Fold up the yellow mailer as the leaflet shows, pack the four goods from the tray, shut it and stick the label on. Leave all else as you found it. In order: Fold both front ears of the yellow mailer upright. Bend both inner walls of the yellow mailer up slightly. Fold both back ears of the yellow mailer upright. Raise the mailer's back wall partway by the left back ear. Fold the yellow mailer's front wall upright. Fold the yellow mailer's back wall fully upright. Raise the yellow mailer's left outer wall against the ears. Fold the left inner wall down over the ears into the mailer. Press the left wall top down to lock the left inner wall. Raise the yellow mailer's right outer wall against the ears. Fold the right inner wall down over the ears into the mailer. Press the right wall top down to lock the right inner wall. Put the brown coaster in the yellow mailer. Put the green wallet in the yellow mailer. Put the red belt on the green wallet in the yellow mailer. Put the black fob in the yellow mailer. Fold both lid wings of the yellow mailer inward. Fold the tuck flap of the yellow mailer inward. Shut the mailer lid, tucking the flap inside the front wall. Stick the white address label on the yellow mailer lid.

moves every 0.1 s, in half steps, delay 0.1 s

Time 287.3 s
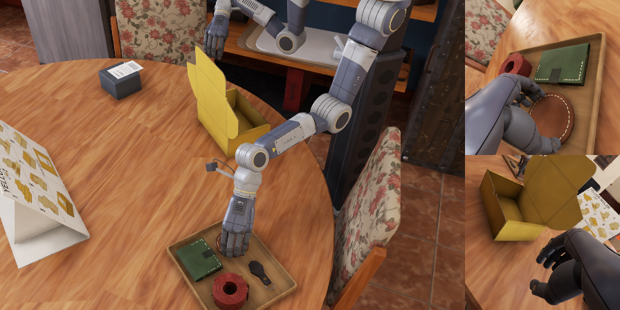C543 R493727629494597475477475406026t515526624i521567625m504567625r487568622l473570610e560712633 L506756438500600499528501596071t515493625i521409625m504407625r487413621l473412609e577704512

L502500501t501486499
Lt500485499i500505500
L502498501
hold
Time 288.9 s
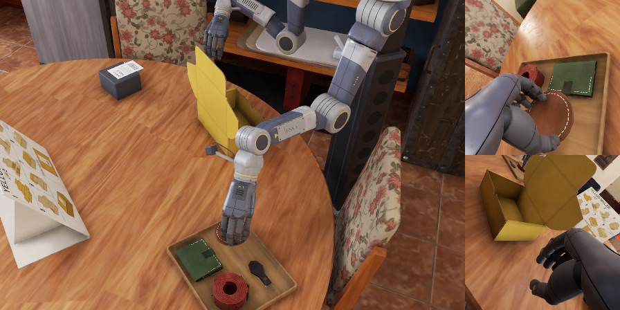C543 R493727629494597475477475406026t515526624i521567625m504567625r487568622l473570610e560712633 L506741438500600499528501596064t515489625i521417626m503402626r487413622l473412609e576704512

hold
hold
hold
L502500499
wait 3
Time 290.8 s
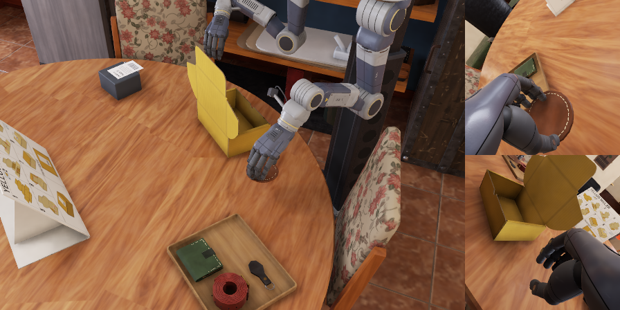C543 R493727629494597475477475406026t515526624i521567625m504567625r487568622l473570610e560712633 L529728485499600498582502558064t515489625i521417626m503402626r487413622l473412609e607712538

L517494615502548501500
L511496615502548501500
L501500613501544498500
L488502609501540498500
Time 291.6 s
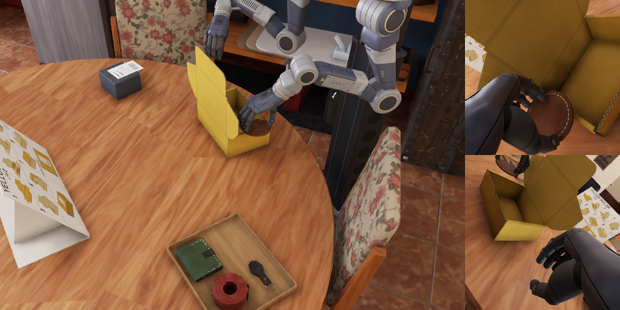C543 R493727629494597475477475406026t515526624i521567625m504567625r487568622l473570610e559712633 L525729532499600500600501499064t515489625i521417626m503402626r487413622l473412609e622709543

L451530576500520500500
L463544558501514502500
L477560535501508502500
L490572514
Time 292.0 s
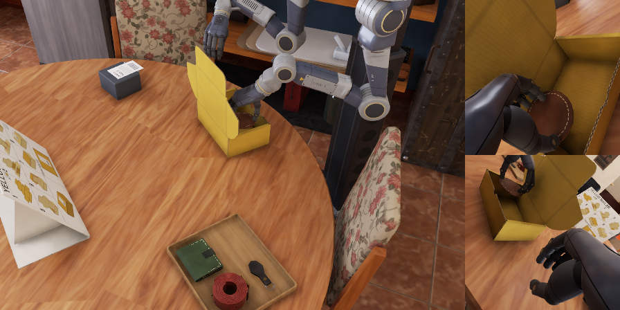C543 R493727629494597475477475406026t515526624i521567625m504567625r487568622l473570610e560712633 L514737548499600500599501485064t515489625i521417626m503402626r487413622l473412609e614711536

L499570504502502501500
L500560500
L501546498
L502532499
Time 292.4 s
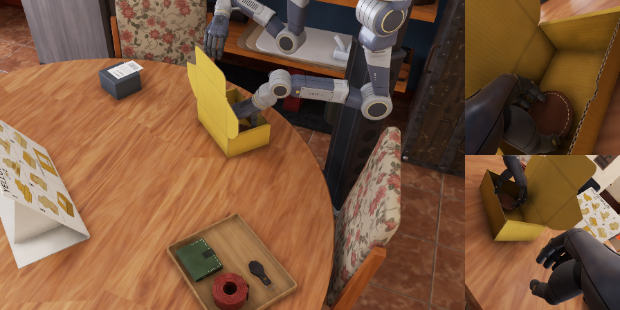C543 R493727629494597475477475406026t515526624i521567625m504567625r487568622l473570610e560712633 L513752549499600500599501484064t515489625i521417626m503402626r487413622l473412609e616711537

L502520501
L502512501t501487499i500501500l500499500
Lt500494500i500497501m501508500r500497500l500497500
L502500499t500506501i500490501m501503500r500492500l500495499
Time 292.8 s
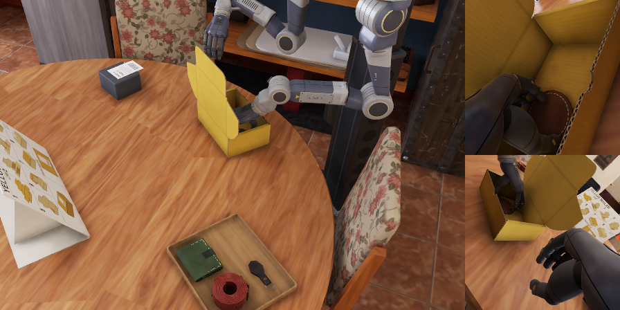C543 R493727629494597475477475406026t515526624i521567625m504567625r487568622l473570610e560712633 L513756549499600501599501484064t515488625i521417626m503403626r487413622l473411609e617710537

Lt500519500i500486500m500495500r500489500l500492497
Lt500519500i500488499m500493500r500491500l500492497
Lt500512499
Li500498499
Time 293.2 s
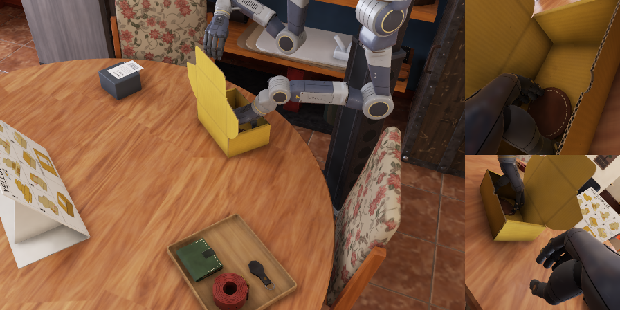C543 R493727629494597475477475406026t515526624i521567625m504567625r487568622l473570610e560712633 L513756549499600500599501484084t515502625i521403626m504403626r487402622l473403606e617710537

hold
hold
L502480499
L504456499
L506424493
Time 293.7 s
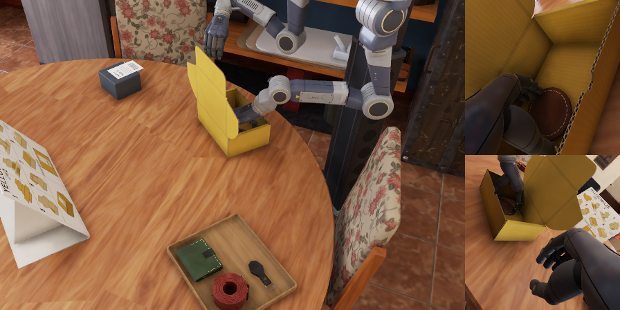C543 R493727629494597475477475406026t515526624i521567625m504567625r487568622l473570610e560712633 L513755549499600501599501484088t515505625i521402625m504402626r487401622l473401605e617710537

L513404485500498500500m500499500
L527410464500494500500
L544432440500492500500i500499501r500499500
L560456415500488500500
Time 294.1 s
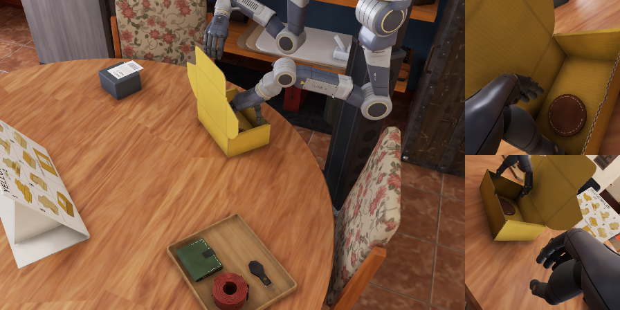C543 R493727629494597475477475406026t515526624i521567625m504567625r487568622l473570610e560712633 L516737545498600500599502486088t515505625i521402625m504402626r487401622l473401605e616710537

L567474396500486500500t500501500i500499500m500499500r500499500l500499500
L563484387501484498500e513490541
L550488383499482498500t500501500r500499500e487498530
L527494377498478499500e462510504
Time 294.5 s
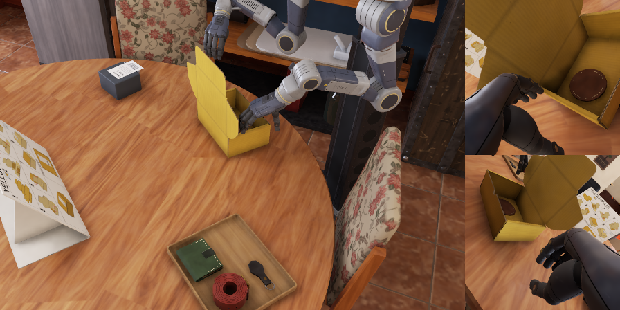C543 R493727629494597475477475406026t515526624i521567625m504567625r487568622l473570610e560712633 L529730524498600501600502497090t515506625i521401626m504401626r487400622l473401605e622708545

L507500373500476500500t500501500i500499500m500499500r500499500l499498499
L493504371500474500500
L483506370498474499500t500501500m500499500r500499500
L469510377498476499500
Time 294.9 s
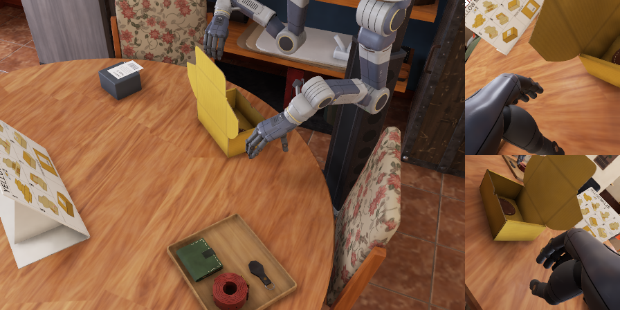C543 R493727629494597475477475406026t515526624i521567625m504567625r487568622l473570610e559712633 L531729496498600500599502514092t515507625i521400625m504400626r487400622l472401605e611711542

L454514385500478500500i500499500m500499500r500499500l500498499
L438520391500480500500
L426522394498480499500l500498499
L424522395498482499500
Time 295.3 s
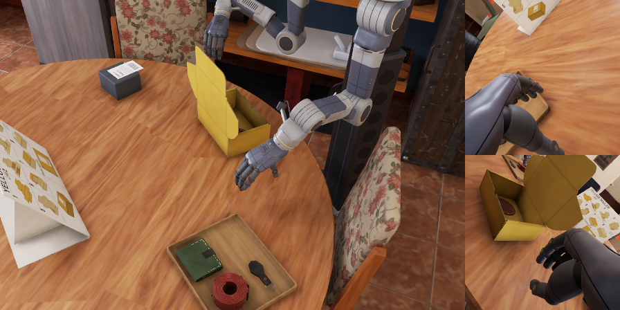C543 R493727629494597475477475406026t515526624i521567625m504567625r487568622l473570610e560712633 L521733471499600501595501530094t515507624i521398625m504399626r487399622l472400605e595711528

L421522398498482501500t500501500m500499500r500499500
L421524398498482501500
L423524399498482501500l500499500
L424522401498482501500
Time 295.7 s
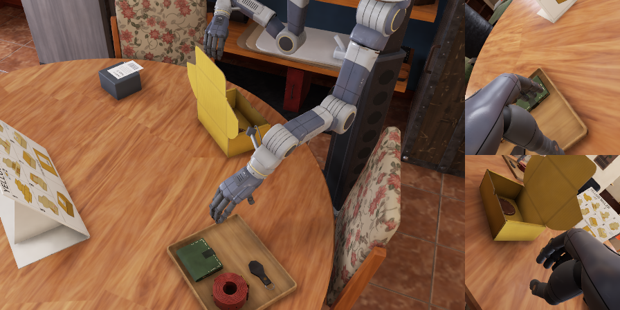C543 R493727629494597475477475406026t515526624i521567625m504567625r487568622l473570610e560712633 L507737450499600501591500542094t515508624i521398625m504399626r487398622l472399604e579705512

L430520409496484501500
L448516433496488501500
L466510457498492501500
L485504481
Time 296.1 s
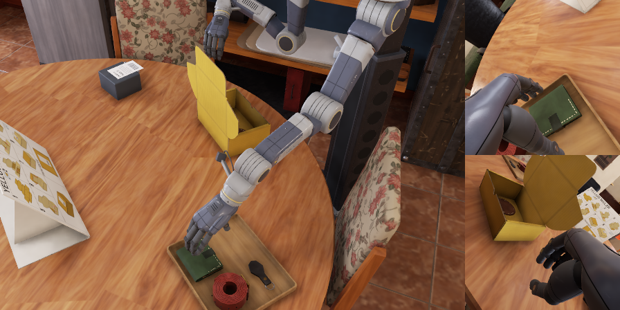C543 R493727629494597475477475406026t515526624i521567625m504567625r487568622l473570610e560712633 L490742428500600500585500553095t515508624i521398625m504398626r487398622l472400605e566692498

L495500496
hold
hold
hold
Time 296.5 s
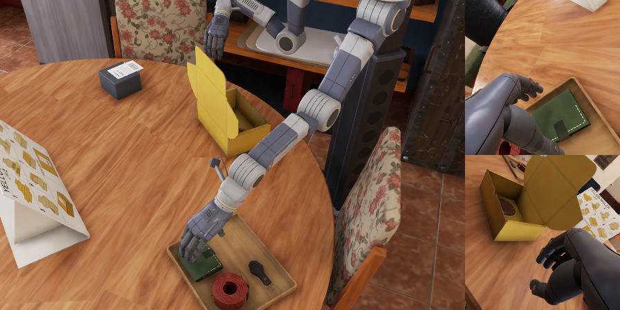C543 R493727629494597475477475406026t515526624i521567625m504567625r487568622l473570610e560712633 L488743426499600500584501554095t515508624i521398625m504398626r487398622l472400605e564689495

hold
L500508500
L499518498
L497528497500498500500
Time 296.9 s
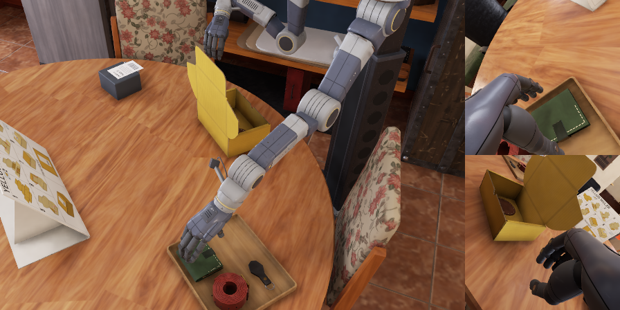C543 R493727629494597475477475406026t515526624i521567625m504567625r487568622l473570610e560712633 L487745426499600500584501554095t515508624i521398625m504398626r487398622l472400605e563688495

L495534496
L495530496
L497524497499498502500
L499518498
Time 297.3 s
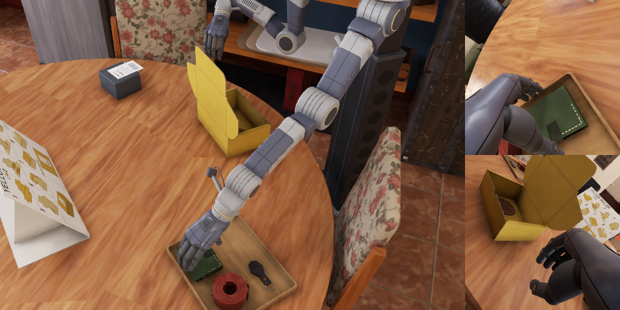C543 R493727629494597475477475406026t515526624i521567625m504567625r487568622l473570610e560712633 L486751424499600500583501555095t515508624i521398625m504398626r487398622l472400605e562685493

L503514503
L510506507
L517502513
L517502513
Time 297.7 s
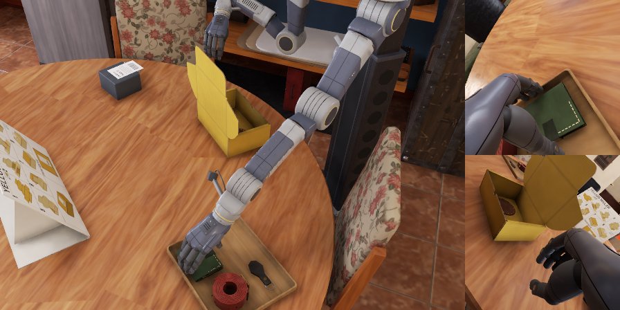C543 R493727629494597475477475406026t515526624i521567625m504567625r487568622l473570610e560712633 L487754425498600499583502556095t515508624i521398625m504398626r487398622l472400605e562685493

L512500510
L503498503
L497502497
L495506496
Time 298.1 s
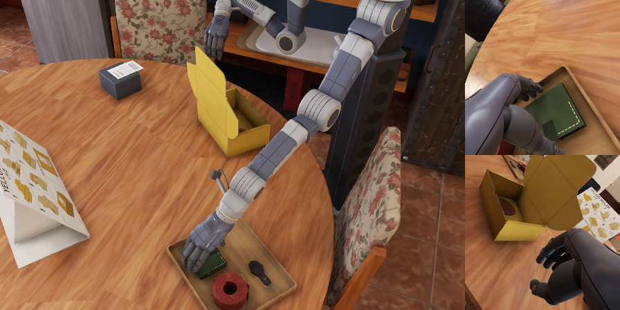C543 R493727629494597475477475406026t515526624i521567625m504567625r487568622l473570610e560712633 L488755426498600499583502556095t515508624i521398625m504398626r487398622l472400605e564689495

L500512500
L502508501
hold
hold
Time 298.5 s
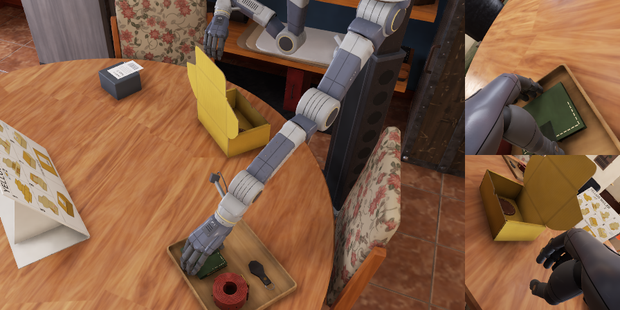C543 R493727629494597475477475406026t515526624i521567625m504567625r487568622l473570610e560712633 L488757425498600500583501556095t515508624i521398625m504398626r487398622l472400605e562686493

Lt500496500i500505500m500504500r500504500l500504502
Lt500488500i500513500m500511500r500511500l500511504
Lt500488500m500511500r500511500l500511504
Lt500489500i500511500m500511500r500511500l500508502
Lt500496501i500501501m500498500r500499500l500499500
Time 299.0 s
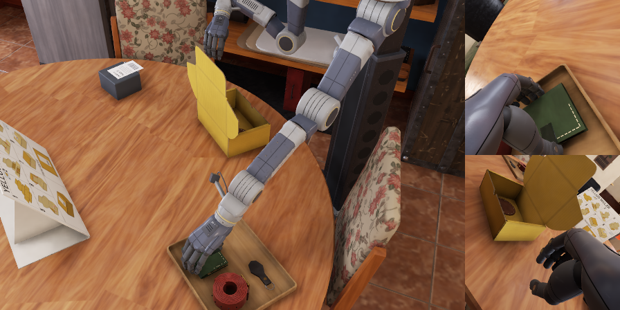C543 R493727629494597475477475406026t515526624i521567625m504567625r487568622l473570610e560712633 L488757425498600500583502556080t515502624i521408625m504407626r487407622l472411609e562686493

Lt500490502i500502501m500498500r501500500
Lt500484502i500504501m500499500
Li500507501m500502500r500501500
Li499508501m500503500r500502500
L502494501m500504500
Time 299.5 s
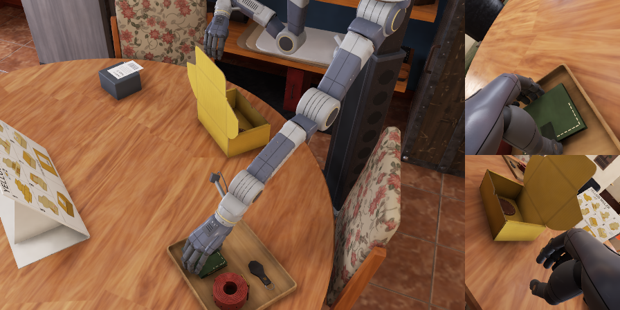C543 R493727629494597475477475406026t515526624i521567625m504567625r487568622l473570610e560712633 L488757426499600500583501556078t515499625i521407626m504406626r488406622l472409608e562686493

L502490501
L501480502i500508500m500503500r500503500
L501466502
L501450502
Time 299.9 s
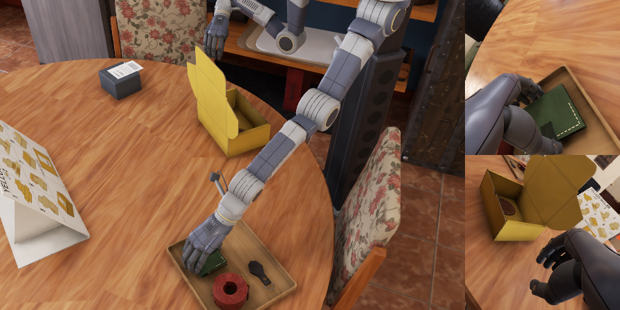C543 R493727629494597475477475406026t515526624i521567625m504567625r487568622l473570610e560712633 L488755426499600500583501556076t515498625i521408626m504407626r487407622l472409608e563687494

L502440501
L502448501
L502462501
L501480502
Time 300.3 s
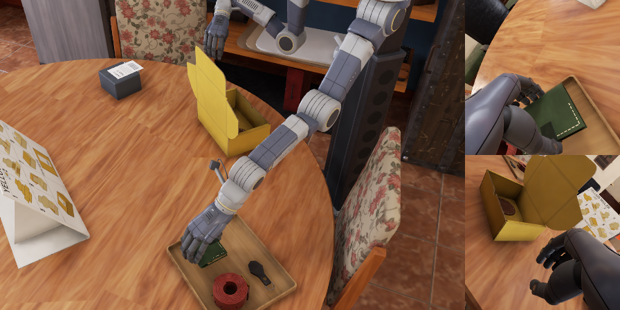C543 R493727629494597475477475406026t515526624i521567625m504567625r487568622l473570610e560712633 L488744426498600499583502556076t515498625i521408626m504407626r487407621l472409608e564689496

L501492502
Lt499488500r500503500l500501500
hold
L503496503
L513494514
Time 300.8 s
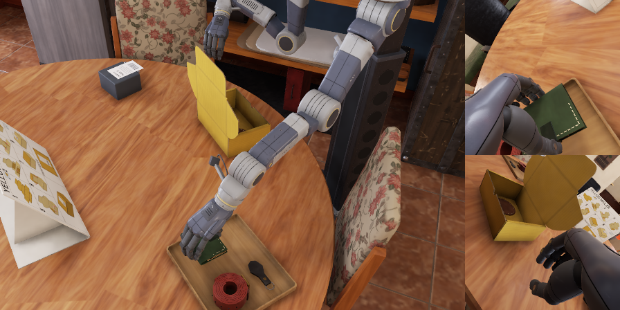C543 R493727629494597475477475406026t515526624i521567625m504567625r487568622l473570610e560712633 L488742426498600500583501556076t515498625i521408626m504407626r487407621l472410609e564689496

L524492532
L544486556
L559480577500502500500
L567478592
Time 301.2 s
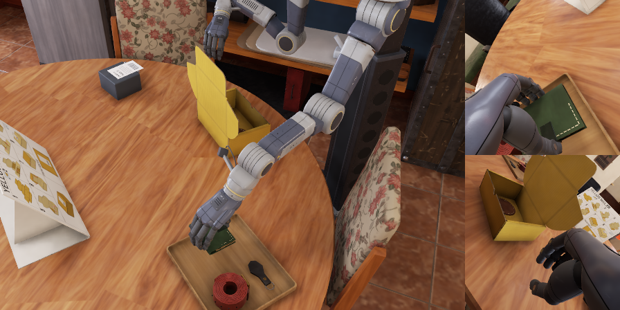C543 R493727629494597475477475406026t515526624i521567625m504567625r487568622l473570610e560712633 L494740434498600499583502556076t515498625i521408626m504407626r487407621l472410608e569696502

L570478597501502498500
L571478595501504498500
L571478595
L573478596
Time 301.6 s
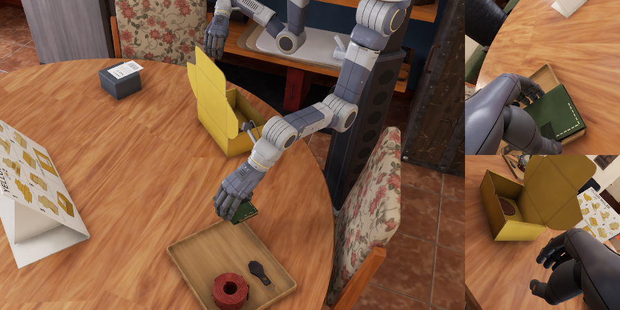C543 R493727629494597475477475406026t515526624i521567625m504567625r487568622l473570610e560712633 L509735454498600498584502554076t515498625i521408626m504407626r487407621l472410608e583708518

L572478598502502499500
L569478599
L566480598502502499500
L552484602502504501500
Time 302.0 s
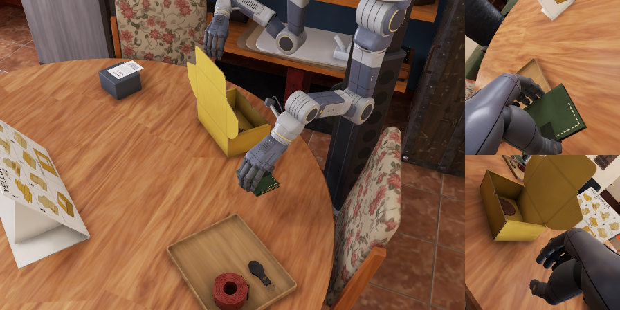C543 R493727629494597475477475406026t515526624i521567625m504567625r487568622l473570610e560712633 L525730475499600499585502553076t515498625i521408626m504407626r487407621l472410608e599712532

L538490609
L525492615501504498500
L516494619501504498500
L506498618
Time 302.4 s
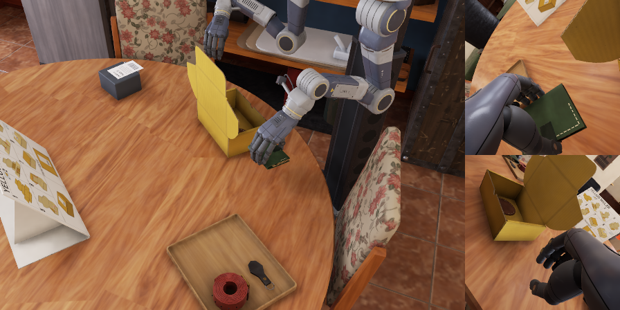C543 R493727629494597475477475406026t515526624i521567625m504567625r487568622l473570610e560712633 L532728499499600499586502551076t515498625i521408626m504407626r487407621l472410608e617710543

L496500615502502501500
L477502610
L460504605502502501500
L446508601
